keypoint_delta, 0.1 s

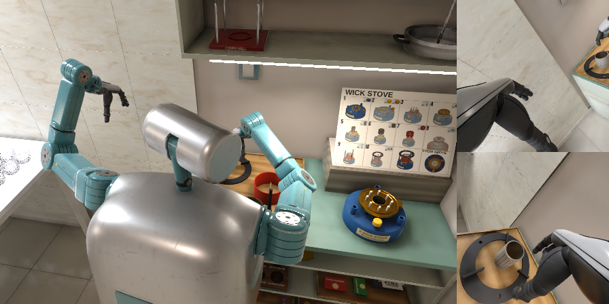R 28 804 1026, 0 100 0, -29 0 96, 52, tips 15 1 125, 15 92 125, 6 44 74. L -425 583 988, 0 100 0, -32 0 -95, 96, tips 15 12 123, 21 -106 124, 4 -106 125. Base. Camera 940, -1 62 78, 100 2 0

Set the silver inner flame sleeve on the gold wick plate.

R462513521504500501501500500t500499500i500500500m500500500 L500500500500500500500500500 B500500500
